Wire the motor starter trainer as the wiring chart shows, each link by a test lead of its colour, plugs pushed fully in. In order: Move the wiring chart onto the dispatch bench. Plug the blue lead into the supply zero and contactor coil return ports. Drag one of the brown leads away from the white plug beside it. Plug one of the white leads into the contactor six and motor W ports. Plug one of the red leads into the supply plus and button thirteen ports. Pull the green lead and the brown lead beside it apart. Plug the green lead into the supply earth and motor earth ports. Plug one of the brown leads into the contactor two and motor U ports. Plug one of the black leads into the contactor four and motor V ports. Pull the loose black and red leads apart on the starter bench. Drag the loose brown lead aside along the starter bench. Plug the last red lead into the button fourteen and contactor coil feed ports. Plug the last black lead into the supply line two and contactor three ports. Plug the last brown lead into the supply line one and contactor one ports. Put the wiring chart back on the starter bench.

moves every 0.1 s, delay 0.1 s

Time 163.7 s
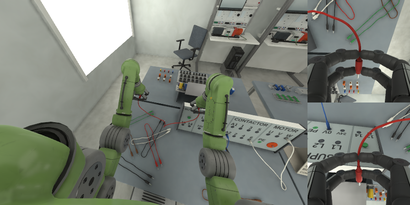C551 R569633340503599517402500518000t518493629i518507628m482511631r482488631e554612264 L474630362505598518403500525000t518508630i518493629m482488631r482511631e459607285 E514550

Li500508495r500487493
R499499498 L499499498
hold
hold
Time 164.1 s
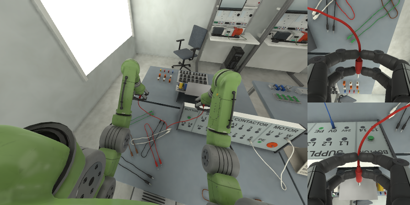C551 R572630341504598518403500525000t518493629i518507628m482511631r482488631e556609266 L474630362505598518403500525000t518509630i518493629m482488631r482511631e459607285 E514550

hold
R499500499 L500500499
Re499494499
R499499499
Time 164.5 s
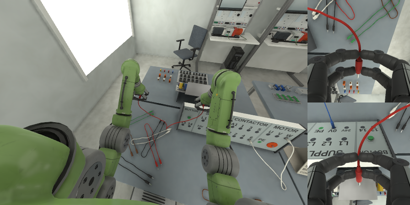C551 R572630341505598518403500525000t518493629i518507628m482511631r482488631e556610266 L474630362505598518403500525000t518509630i518493629m482488631r482511631e459607285 E514550

hold
hold
hold
B499498500
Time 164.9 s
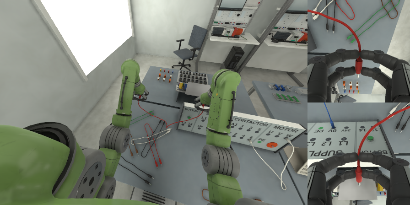C551 R572630342505598518403500525000t518493629i518507628m482511631r482488631e556609266 L474630362505598518403500525000t518509630i518493629m482488631r482511631e459607285 E514550

B494490500
B488477500
B481463500
B475454499
